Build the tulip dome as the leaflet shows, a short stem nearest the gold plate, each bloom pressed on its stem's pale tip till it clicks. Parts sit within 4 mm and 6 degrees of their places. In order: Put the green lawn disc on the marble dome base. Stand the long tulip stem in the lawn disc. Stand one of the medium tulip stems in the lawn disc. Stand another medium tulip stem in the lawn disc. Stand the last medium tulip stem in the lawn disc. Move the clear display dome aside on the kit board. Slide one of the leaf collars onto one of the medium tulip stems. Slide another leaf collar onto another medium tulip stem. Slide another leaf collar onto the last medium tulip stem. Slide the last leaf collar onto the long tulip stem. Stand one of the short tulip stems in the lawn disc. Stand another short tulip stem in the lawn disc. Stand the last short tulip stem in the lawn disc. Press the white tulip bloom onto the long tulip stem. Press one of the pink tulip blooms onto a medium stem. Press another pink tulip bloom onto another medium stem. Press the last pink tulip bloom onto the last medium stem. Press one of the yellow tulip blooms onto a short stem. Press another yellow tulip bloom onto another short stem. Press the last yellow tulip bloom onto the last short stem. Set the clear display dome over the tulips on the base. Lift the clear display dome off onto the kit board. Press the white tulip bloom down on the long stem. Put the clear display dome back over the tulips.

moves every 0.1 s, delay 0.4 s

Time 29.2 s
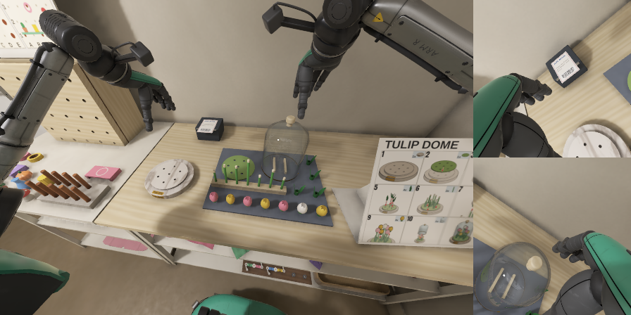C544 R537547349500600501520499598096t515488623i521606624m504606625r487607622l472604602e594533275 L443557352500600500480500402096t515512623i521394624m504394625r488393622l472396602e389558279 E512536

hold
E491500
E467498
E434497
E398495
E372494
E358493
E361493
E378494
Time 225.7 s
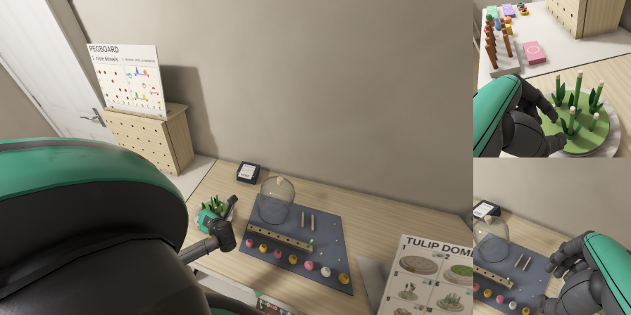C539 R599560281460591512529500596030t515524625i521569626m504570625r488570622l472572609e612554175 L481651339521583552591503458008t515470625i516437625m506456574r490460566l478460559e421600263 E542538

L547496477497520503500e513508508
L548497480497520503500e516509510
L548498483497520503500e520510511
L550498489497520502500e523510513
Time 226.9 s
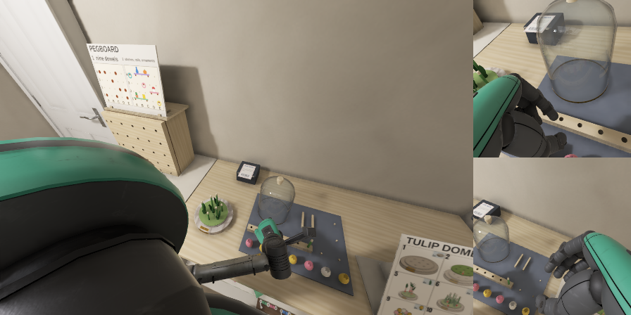C539 R599560281460591512529500596030t515524625i521569626m504570625r488570622l472572609e611554175 L541648320538591513531501405008t515470625i516437625m506456574r490460566l478460559e445610276 E542538

L536499501499513502500e525493525
L521499501499508501500e514494520
L508500502
hold
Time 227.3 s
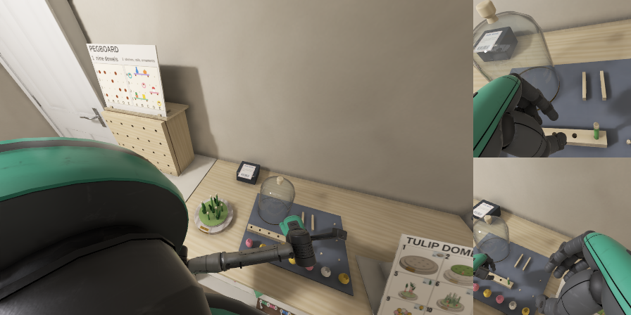C539 R599560281460591512529500596030t515524625i521569626m504570625r488570622l472572609e611554175 L562648320535594502504501400008t515470625i516437625m506456574r490460566l478460559e461609284 E542538

hold
hold
L502507500
L504514499
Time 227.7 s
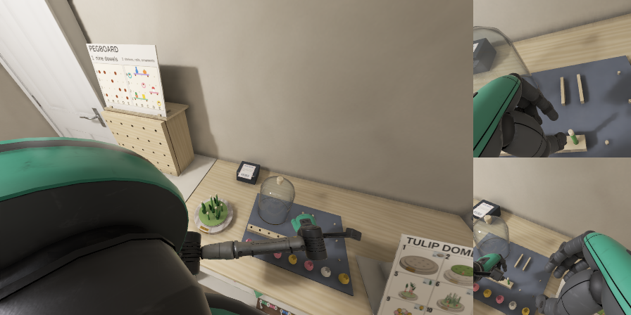C539 R599560281460591512529500596030t515524625i521569626m504570625r488570622l472572609e611554175 L567648320534594499497500400008t515470625i516437625m506456574r490460566l478460559e464608289 E542538

L506520499
L506520499
L506518500
L505514499
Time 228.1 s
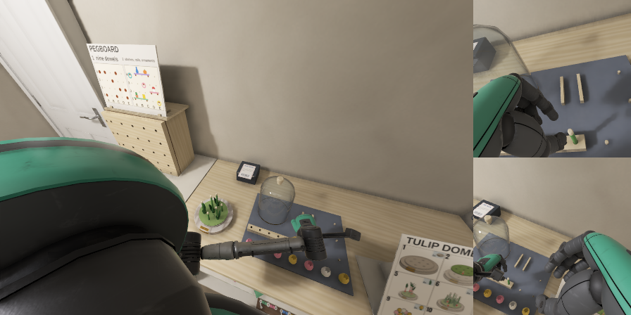C539 R599560281460591512529500596030t515524625i521569626m504570625r488570622l472572609e611554175 L568650320534594499497500400008t515470625i516437625m506456574r490460566l478460559e465608289 E542538

L502508500
L500503500
hold
Lt500495500i500503500
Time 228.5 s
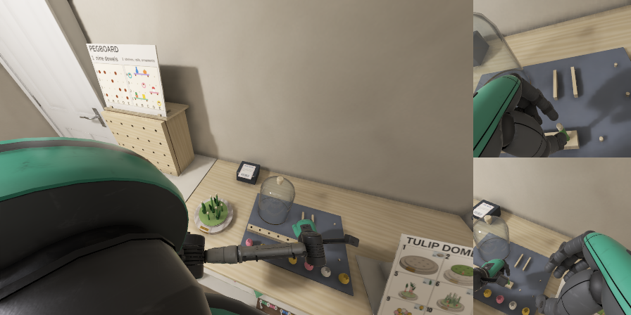C539 R599560281460591512529500596030t515524625i521569626m504570625r488570622l472572609e611554175 L571658320534594499497500400008t515470625i516437625m506456574r490460566l478460559e468608288 E542538

Lt500493500i500505500
Li500505500
Lt500494499i500505500
Lt500494499i500505500
Lt500496500
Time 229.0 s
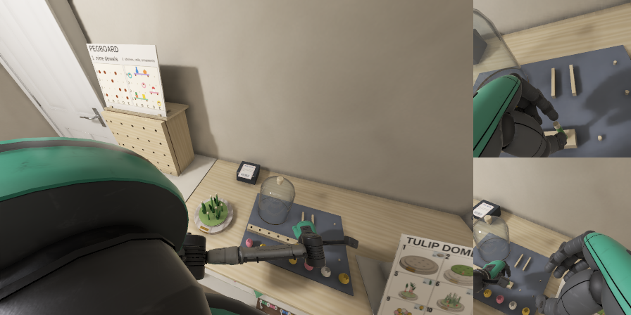C539 R599560281460591512529500596030t515524625i521569626m504570625r488570622l472572609e612554175 L571658320534594499497500400006t515468625i516438626m506456574r490460566l478460559e468608287 E542538

Lt501494498i501506498m500500499r500500499
Lt501489496i502512495m500500497r500500497l501500498
Lt502484493i503516493
Lm500500497r500500497l501500497
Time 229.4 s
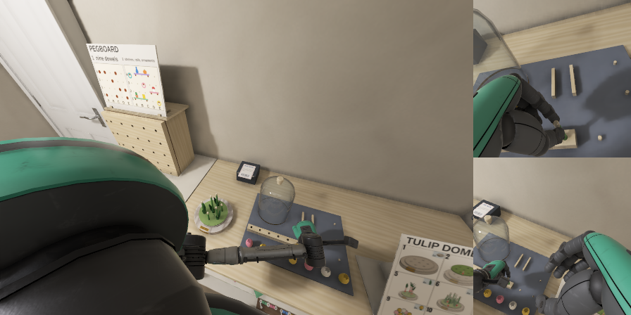C539 R599560281460591512529500596030t515524625i521569626m504570625r488570622l472572609e611554175 L571658320534594499497500400000t515462625i516442626m506456574r490460566l478460559e468608287 E542538

Lt502483494m500500497r500500497
Lt501488496i502510496m500500497l500500498
Lt501493498i501507498m500500497r500500497l500500498
Lm500500497l500500498
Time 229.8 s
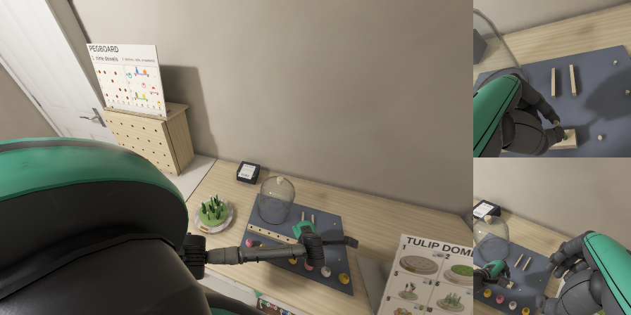C539 R599560281460591512529500596030t515524625i521569626m504570625r488570622l472572609e611554175 L571658320534594499497500400000t515461624i516444625m506456572r490460563l479460557e468608287 E542538

L500494500m500500497r500499497l500499498
L501484500m500500497l500499498e499497508
L499475500e497496512
L497471502500501500500e495496512
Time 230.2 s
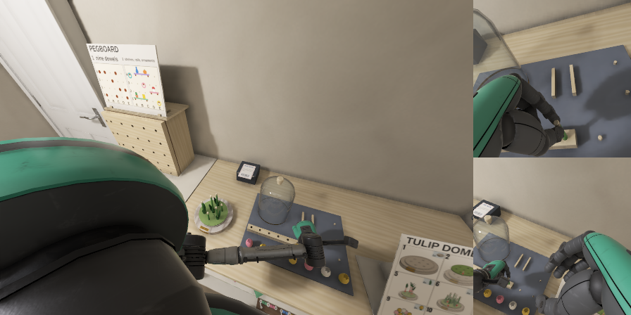C539 R599560281460591512529500596030t515524625i521569626m504570625r488570622l472572609e611554175 L571658320534594499497500400000t515461624i516443626m506456568r490460560l479460555e468608287 E542538

L488470505500503500500r500499499
L476467512500505500500
L464466517500506500500t501491497i501508497
L459464519500507500500t502490497i502510497m500499498r499499499l500499499
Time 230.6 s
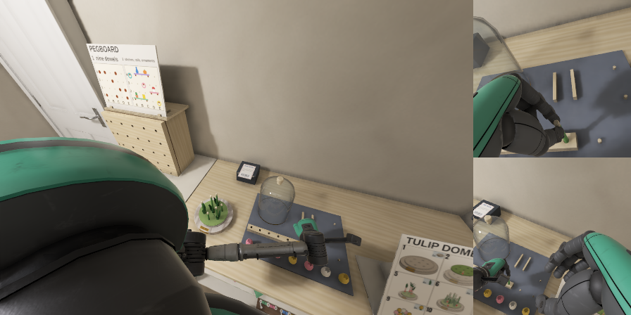C539 R599560281460591512529500596030t515524625i521569626m504570625r488570622l472572609e611554175 L570652320534594499497500400000t515462624i516443626m506456565r490459558l478459553e467607291 E542538

L458464520500508500500t502488496i502512496e456486522
L458464520500508500500t502487495i502513495l500499499e456481523
L456467521499508501500t502485495i502514494r500499499
L453472522499508501500t502484494i503516493
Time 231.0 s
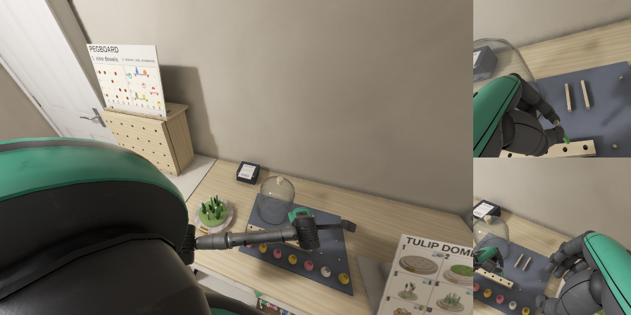C539 R599560281460591512529500596030t515524625i521569626m504570625r488570622l472572609e611554175 L560639325534594497491501400000t515462624i516444626m506456565r490458557l478459552e453605297 E542538

L450480524500508500500i503515494
L448486525500508500500m500500499
L448491525500508500500t502485495i502513495
L448494524500508500500t502487496i501512496
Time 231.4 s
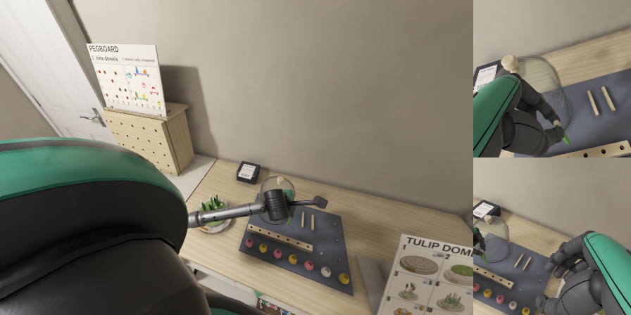C539 R599560281460591512529500596030t515524625i521569626m504570625r488570622l472572609e611554175 L543625333533594493479500402000t515461624i516444625m506455563r490457556l478458551e434596304 E542538

L450497523500508500500t502485494i501514494e453444496
L452498523500508500500t502484494i502516494e464467480
L451500524500507500500e472485469
L447500525500507500500e476490466
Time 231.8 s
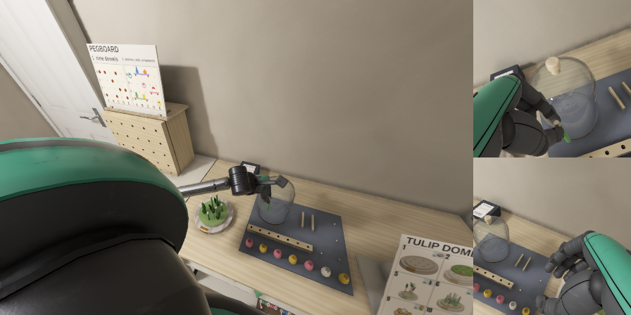C539 R599560281460591512529500596030t515524625i521569626m504570625r488570622l472572609e612554175 L522620342533594490469500405000t515461624i517444625m506455563r490457556l478458551e411577307 E542538

L445499526500507501500t503485495e482496467
L445499527500507501500e490510466
L446500526500507500500e497517470
L446503525500508500500e501517478
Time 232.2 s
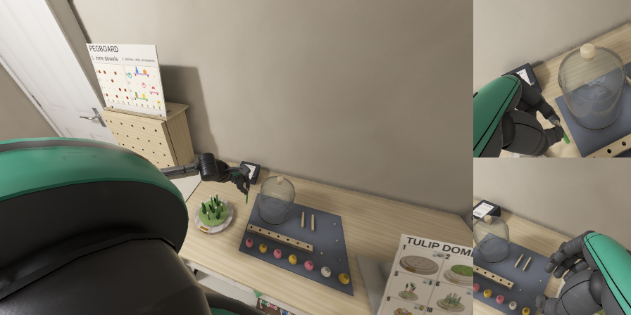C539 R599560281460591512529500596030t515524625i521569626m504570625r488570622l472572609e611554175 L502620351532594486459500409000t515461624i516444626m506455562r490457556l478458551e399566297 E542538

L448508524500509501500e502510489
L453516522501510501500e503505499
L462525519501509501500
L475536512500508501500
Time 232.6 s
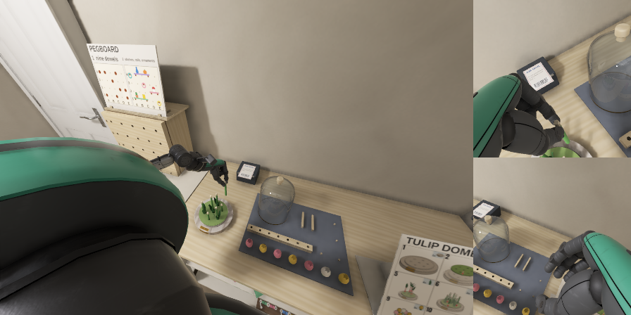C539 R599560281460591512529500596030t515524625i521569626m504570625r488570622l472572609e612554175 L480620361530594483450500413000t515461624i516444626m506455562r490457556l478458551e397571285 E542538

L489543505500507500500
L499548500500506500500
L503547497501505501500
L505538495
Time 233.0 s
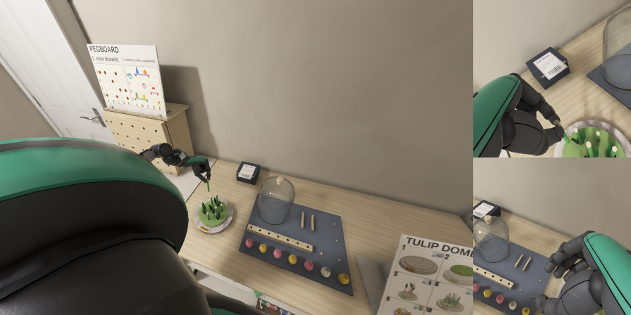C539 R599560281460591512529500596030t515524625i521569626m504570625r488570622l472572609e612554175 L463628369528594480440500420000t515461624i516444626m506455562r490457556l478458551e398574286 E542538

L505525495
L503512497t503486495i503514495
L501503499t502491497i501509497l500500499
L500500499t502493498i501507498
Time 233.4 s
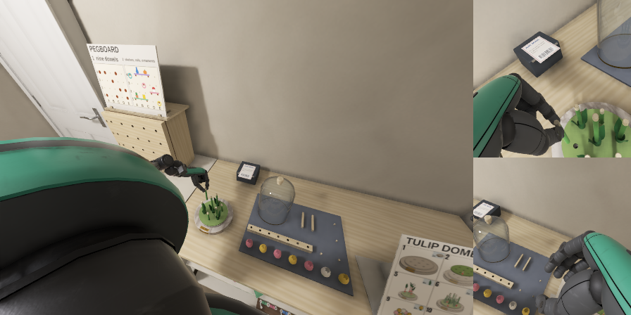C539 R599560281460591512529500596030t515524625i521569626m504570625r488570622l472572609e611554175 L462646369526594477433500426000t515461624i516444626m506455562r490457556l478458551e403580289 E542538

Lm500500501l501500500
Lr500501501
L500501500i501508497m500500502l501501501
L501503500
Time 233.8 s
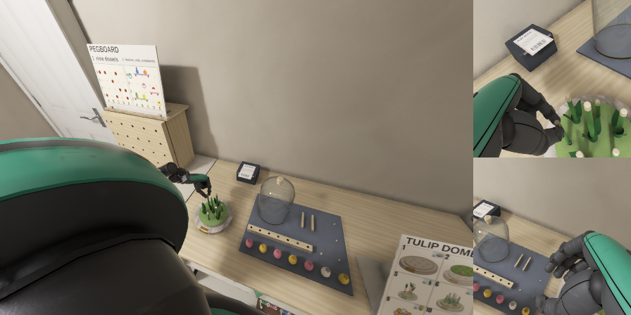C539 R599560281460591512529500596030t515524625i521569626m504570625r488570622l472572609e611554175 L463651368525594478433500426000t515461624i516444626m506455562r490457556l478458551e404581288 E542538

L501505500
L501504500
L500503500
L500503500
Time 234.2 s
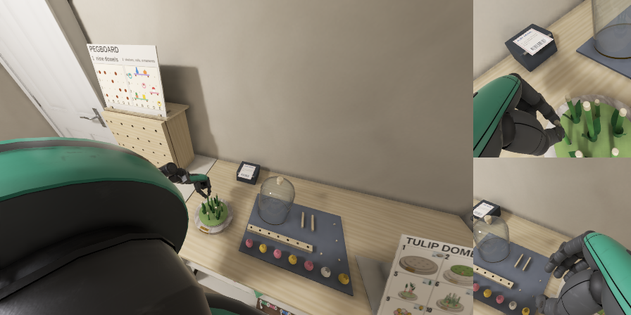C539 R599560281460591512529500596030t515524625i521569626m504570625r488570622l472572609e611554175 L463651368525594478433500426000t516462625i516444626m506455564r490458557l479459551e404581288 E542538

L500503500
L500503500e499499502
L500503500
L500504500
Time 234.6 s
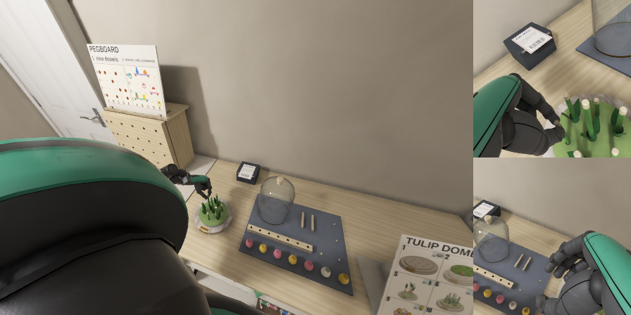C539 R599560281460591512529500596030t515524625i521569626m504570625r488570622l472572609e611554175 L463653368525594478433500426000t516462625i516444626m506455564r490458557l478459552e405582288 E542538

L500503500500500499500
L498503499501500498500
L500500500500500500500t501490497i502509497
Li502510497m500500499r500499499
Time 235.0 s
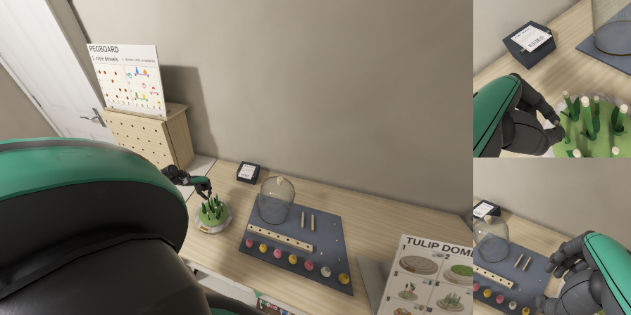C539 R599560281460591512529500596030t515524625i521569626m504570625r488570622l472572609e612554175 L464654368525594478433500426000t516462625i516444626m506455564r490458557l478459552e405582289 E542538

Ll500499500
Li501510496
Lm500500499l500499499
hold
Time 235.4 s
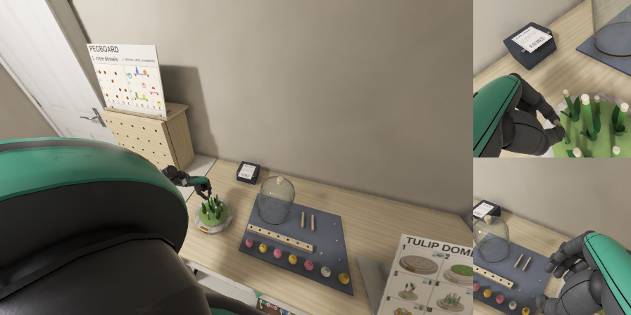C539 R599560281460591512529500596030t515524625i521569626m504570625r488570622l472572609e611554175 L464654368526594478433501426000t516462625i516444626m506455564r490458557l478459552e405582289 E542538

L500498499501500499500t500493498i501507498
L500497500l500501501
L500495500m500500501r500500501
L500494500
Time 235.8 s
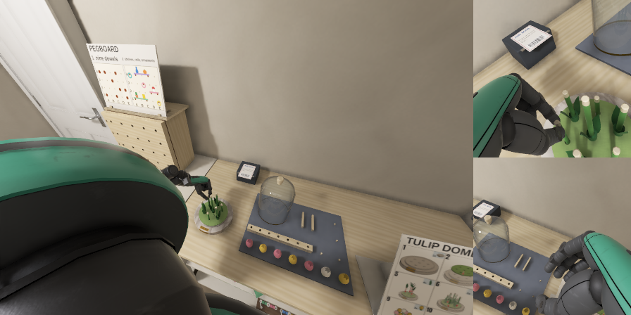C539 R599560281460591512529500596030t515524625i521569626m504570625r488570622l472572609e612554175 L464654368526594478433501426000t516462625i516444625m506455563r490457556l478458551e405582289 E542538

hold
L500499500
L499502500
L499503500
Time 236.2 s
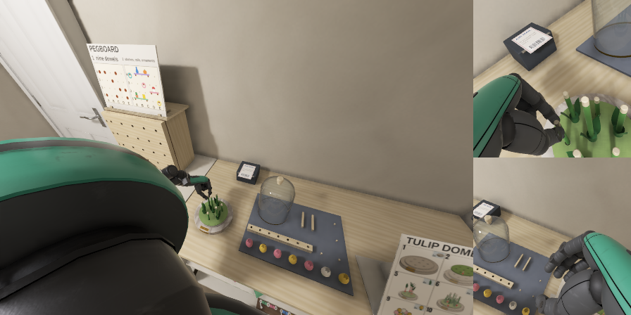C539 R599560281460591512529500596030t515524625i521569626m504570625r488570622l472572609e612554175 L464653368527594479433502426000t515462625i516443626m506455563r490457557l478459552e404582288 E542538

L500503500
L500504500t501491497i501509497l501500500
L500500500t502489496i502511496r500500499
Lm500500499
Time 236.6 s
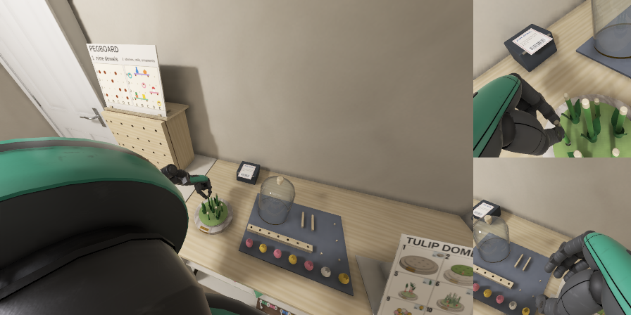C539 R599560281460591512529500596030t515524625i521569626m504570625r488570622l472572609e611554175 L463653368527594479433502426000t515462625i516443626m506455564r490457557l478459552e405582288 E542538

L500499500t501490497l500499499
hold
hold
hold
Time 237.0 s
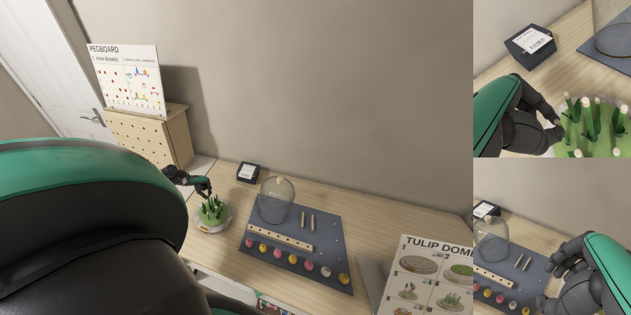C539 R599560281460591512529500596030t515524625i521569626m504570625r488570622l472572609e611554175 L463653368527594479433502426000t515461624i516444626m506455564r490457557l478459552e405582288 E542538

L500497500t501493498i501507498
L500495500m500500501l501501501
Lr500500501
Li501508497
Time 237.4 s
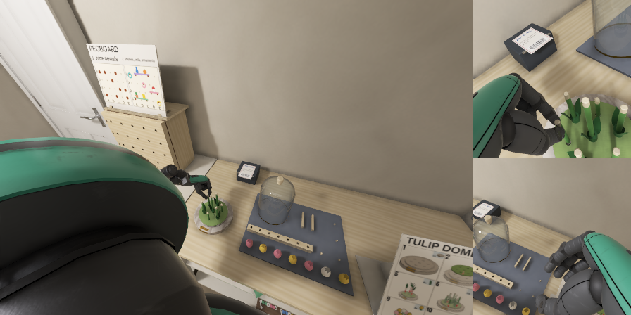C539 R599560281460591512529500596030t515524625i521569626m504570625r488570622l472572609e612554175 L464653368527594479433502426000t515461625i516444625m507455563r490457556l478458551e405582288 E542538

hold
hold
hold
L499502499
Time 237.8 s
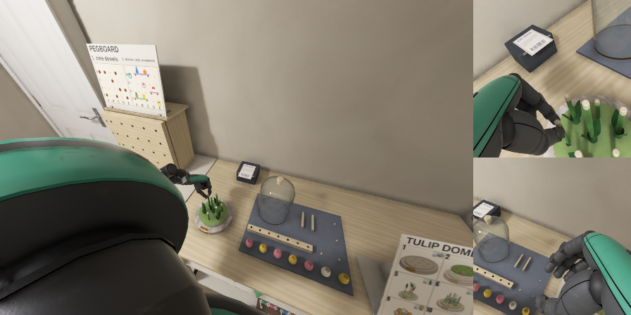C539 R599560281460591512529500596030t515524625i521569626m504570625r488570622l472572609e612554175 L464652368527594479433502426000t515462625i516444626m507455564r490457557l479459552e404581288 E542538

L498504499
L499504499
L500503500
L500503500
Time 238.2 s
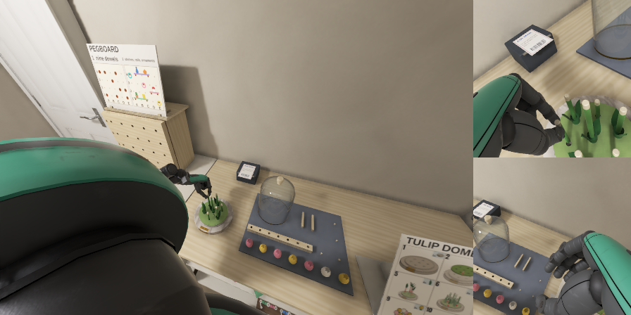C539 R599560281460591512529500596030t515524625i521569626m504570625r488570622l472572609e612554175 L464652368527594479433502426000t515462625i516444625m507455564r490457557l479459552e404581288 E542538

L500503500
L500503500
L500504500
L499505499
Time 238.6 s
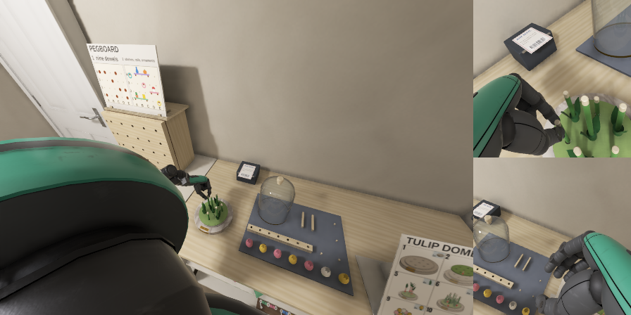C539 R599560281460591512529500596030t515524625i521569626m504570625r488570622l472572609e612554175 L463653368527594479433502426000t515462625i516444625m507455564r490457557l479459552e405582288 E542538

L498504499
hold
hold
L500500500
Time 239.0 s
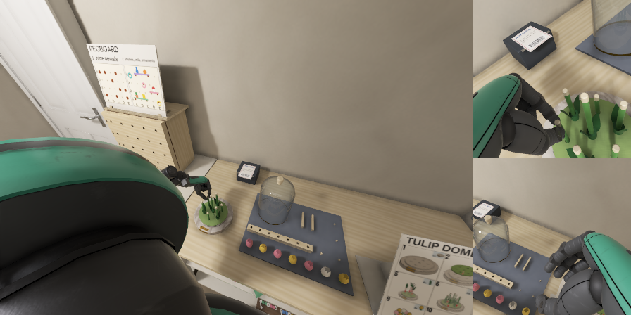C539 R599560281460591512529500596030t515524625i521569626m504570625r488570622l472572609e612554175 L463655368527594479433502426000t515462625i516444625m507455564r490457557l479459552e405583288 E542538

hold
Lt500494498i501506498
Lt500498499i500502499
L500501500t500501500i500499500
Lt500501500i500499500
Lt500502500i500498500
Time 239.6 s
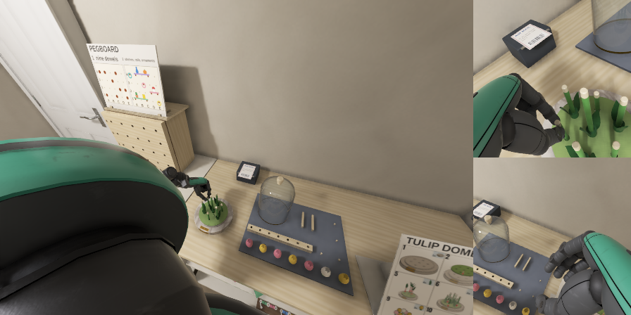C539 R599560281460591512529500596030t515524625i521569626m504570625r488570622l472572609e612554175 L463656368527594479433502426000t515462625i516444625m507455564r490457557l479459552e405583288 E542538

Lt500502500i499498500
Lt500506500i499495500m500500501r500500501l500500501
Lt500504500i499496500m500500502r500501502l500502503
Li500498500m500502505r500503504l500502505
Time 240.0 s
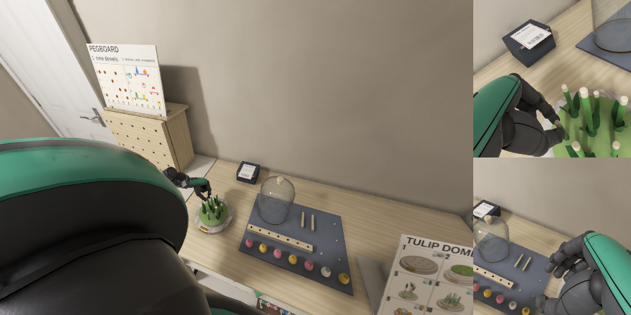C539 R599560281460591512529500596030t515524625i521569626m504570625r488570622l472572609e612554175 L463656368527594479433502426000t515463625i516442626m507455564r490457557l479459552e406583288 E542538

Lm500501504r500501503
L500495500t500504500i500496500m500503505l500500503
L500485500t500509500i499491500m500501504r500500502l500499503
L500472500t500511500i499489500m500501504l501500502
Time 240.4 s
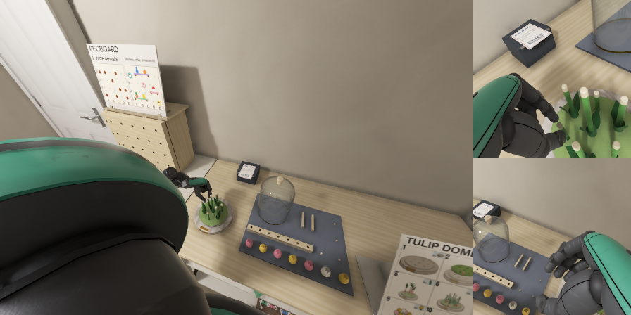C539 R599560281460591512529500596030t515524625i521569626m504570625r488570622l472572609e612554175 L463656368527594479433502426006t515468625i515438625m507455565r490458559l478460554e406583288 E542538

L501459500499501499500r500500502
L504454498m500499502r500500502l501500501
L511457494499502499500i500499500l500500501
L523465487499502499500r500500502e491486500
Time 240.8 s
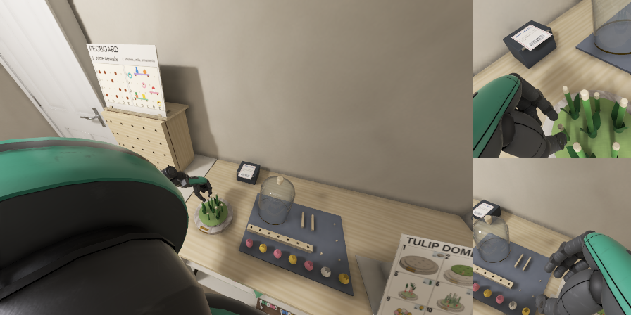C539 R599560281460591512529500596030t515524625i521569626m504570625r488570622l472572609e612554175 L463652367527594479433502426013t515473625i515433625m507458571r490459562l478460558e404581287 E542538

L536474480499502499500
L546484474498502499500r500501501
L550491472499503499500r500501501
L551496471
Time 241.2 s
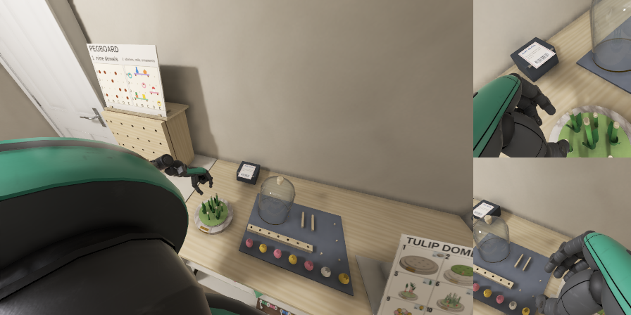C539 R599560281460591512529500596030t515524625i521569626m504570625r488570622l472572609e612554175 L465636366527594478432502427023t515479625i515427626m507457574r490459564l479461559e399575287 E542538

L551499471499502499500
L552500471499502499500
L551499471499502499500
L551499471499502499500
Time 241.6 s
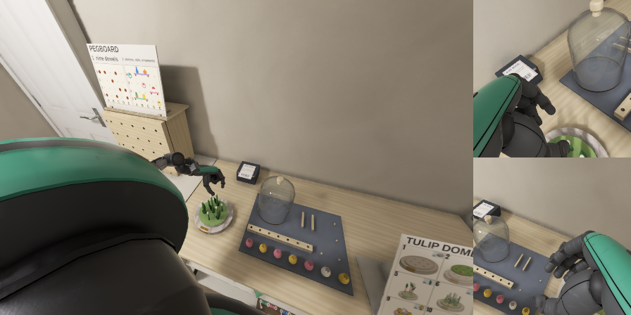C539 R599560281460591512529500596030t515524625i521569626m504570625r488570622l472572609e611554175 L483629356527593475430502429023t515480625i515427626m507457574r490460566l479461560e399574289 E542538

L551500470
L551500471499501499500
L551500471499502499500
L551501471
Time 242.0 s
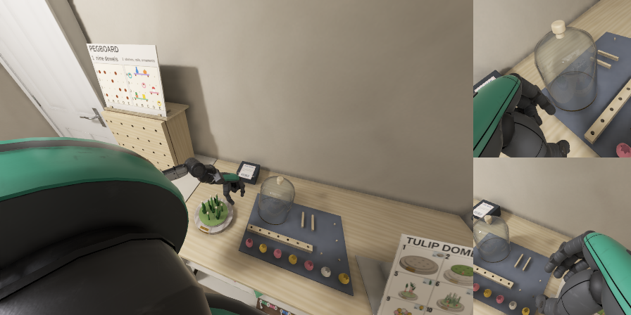C539 R599560281460591512529500596030t515524625i521569626m504570625r488570622l472572609e612554175 L504629344527593474428501431023t515480625i515427626m507457574r490460566l479461560e404576296 E542538

L551504470499502499500
L551507471
L549512471499502499500
L548518472
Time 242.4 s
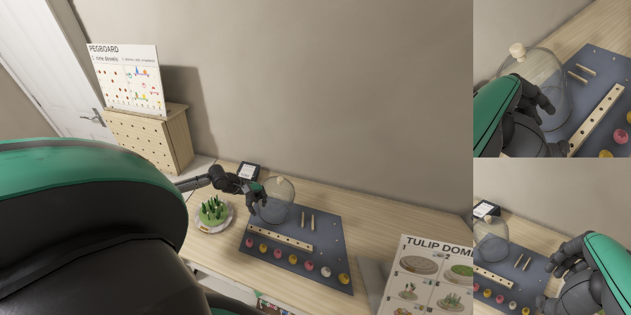C539 R599560281460591512529500596030t515524625i521569626m504570625r488570622l472572609e612554175 L524629333527592472426501433023t515480625i515427626m507457574r490460566l479461560e416587300 E542538

L545525474499502499500
L543530475
L541533476499502500500
L541534476
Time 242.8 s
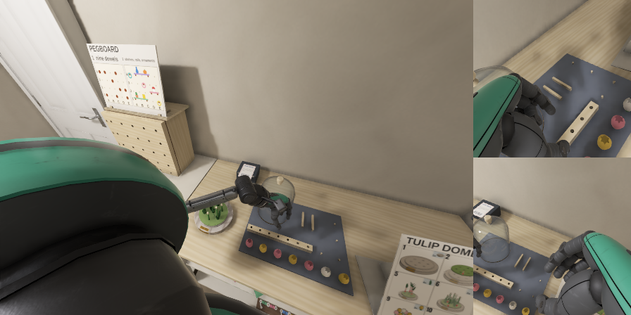C539 R599560281460591512529500596030t515524625i521569626m504570625r488570622l472572609e611554175 L545633321527591470425501434023t515480625i515427626m507457574r490460566l479461560e433599298 E542538

L540534477500502499500
L536531479
L527524484500501499500
L517515490
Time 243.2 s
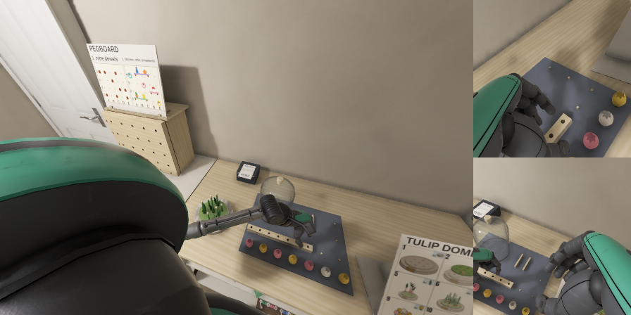C539 R599560281460591512529500596030t515524625i521569626m504570625r488570622l472572609e612554175 L562645311526591468423500436023t515480625i515427626m507457574r490460566l479461560e449606293 E542538

L507507497
hold
hold
hold
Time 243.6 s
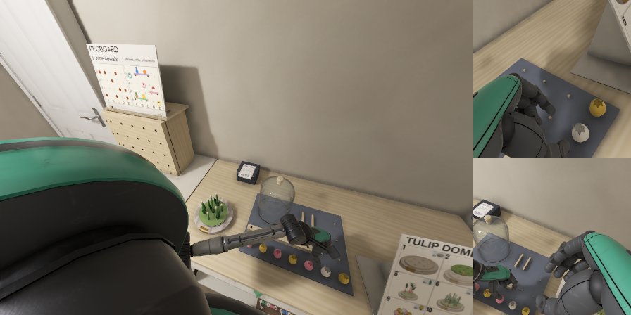C539 R599560281460591512529500596030t515524625i521569626m504570625r488570622l472572609e611554175 L576655304526591467421500438023t515480625i515427626m507457574r490460566l479461560e460608288 E542538

hold
hold
L499500500
L499500501
